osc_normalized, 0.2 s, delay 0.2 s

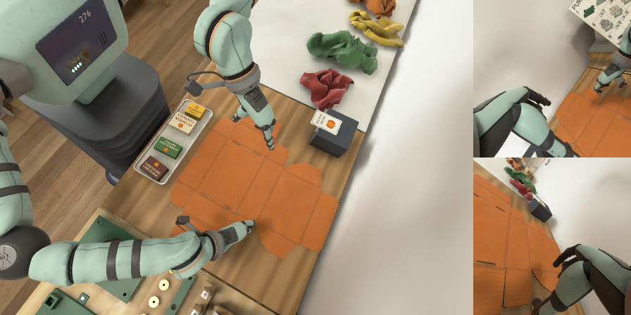R 611 -168 80, 13 16 -98, 62 75 21, 39, tips 13 3 100, 13 73 97, 5 37 63. L 541 -5 312, 0 1 -100, -98 20 0, 60, tips 13 11 103, 13 -88 104, 6 -37 62. Base. Camera 608 -256 780, -14 36 -92, 87 48 6

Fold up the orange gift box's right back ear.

[0.003, 0.002, -0.032, 0.000, 0.000, 0.000, 0.27, 0.001, 0.008, 0.004, 0.000, -0.013, 0.000, 0.000, 0.000, 0.000, -0.033, 0.018, -0.277, 0.005, -0.006, -0.245, -0.51, 0.000, 0.000, 0.000, 0.000, 0.000, 0.000, 0.000, 0.000, 0.000, 0.000, 0.000, 0.000]
